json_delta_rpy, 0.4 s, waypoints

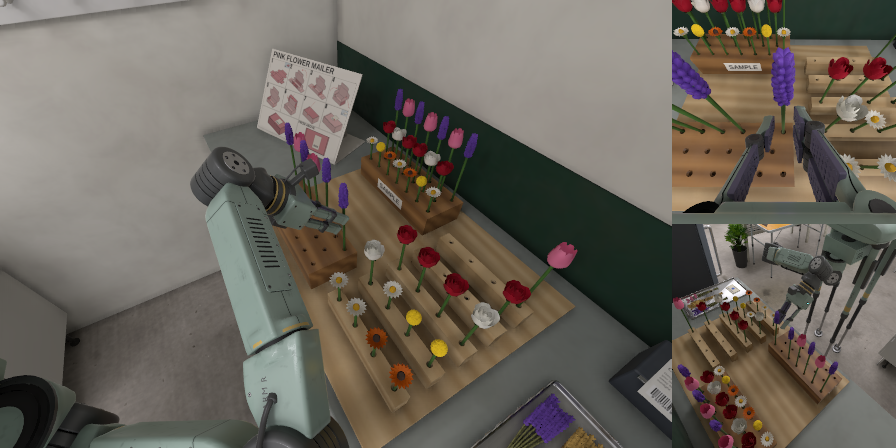R 735 156 201, 71 1 -70, 1 -100 0, 24. Base. Camera 549 -226 645, 31 60 -74, 88 -47 -2

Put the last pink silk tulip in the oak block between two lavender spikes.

{"arm": {"position": {"x": -4.9, "y": -56.6, "z": 41.8}, "rotation": {"roll": 0.0, "pitch": 0.2, "yaw": 0.0}}, "base": {"forward": 0.0, "left": -0.1, "turn_left": 0.0}}
